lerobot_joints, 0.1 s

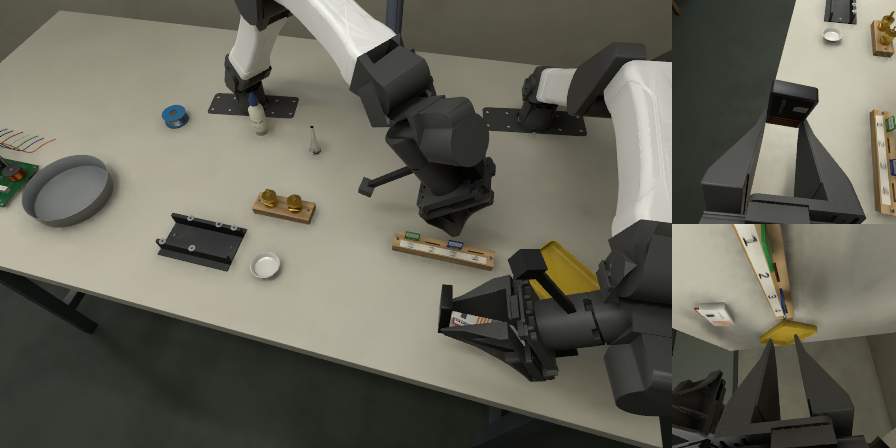R joints 48 36 71 37 70 -30, 391 125 882, 11 63 -77, -99 11 -5, 22. L joints 2 54 49 68 35 88, 559 115 933, 6 -83 -56, -98 5 -19, 34. Camera 755 33 1420, -54 -13 -83, -15 99 -6
{"right_j1.pos": 48.2, "right_j2.pos": 36.3, "right_j3.pos": 71.3, "right_j4.pos": 36.9, "right_j5.pos": 70.2, "right_j6.pos": -30.1, "right_grip.pos": 29, "left_j1.pos": 2.3, "left_j2.pos": 53.7, "left_j3.pos": 48.8, "left_j4.pos": 67.9, "left_j5.pos": 34.6, "left_j6.pos": 88.4, "left_grip.pos": 45}

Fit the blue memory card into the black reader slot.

{"right_j1.pos": 48.9, "right_j2.pos": 36.6, "right_j3.pos": 70.9, "right_j4.pos": 36.8, "right_j5.pos": 70.1, "right_j6.pos": -30.5, "right_grip.pos": 29, "left_j1.pos": 2.3, "left_j2.pos": 53.7, "left_j3.pos": 48.9, "left_j4.pos": 67.9, "left_j5.pos": 34.6, "left_j6.pos": 88.4, "left_grip.pos": 32}
